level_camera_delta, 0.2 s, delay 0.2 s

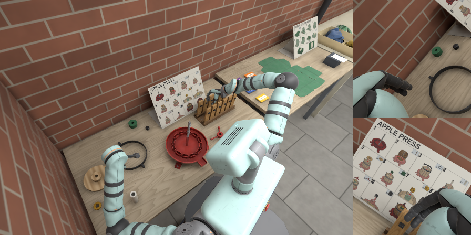R 239 875 878, -25 95 -17, -59 -1 81, 24, tips 13 21 104, 18 58 106, 3 58 105. L -232 821 440, 5 100 1, 49 -1 -87, 81, tips 13 10 103, 18 -89 104, 3 -90 105. Base. Camera 1092, 2 76 65, 100 -3 0

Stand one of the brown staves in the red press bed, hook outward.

R501520500500500499499t500501500i500500500m500500500 L500500500 B500500500
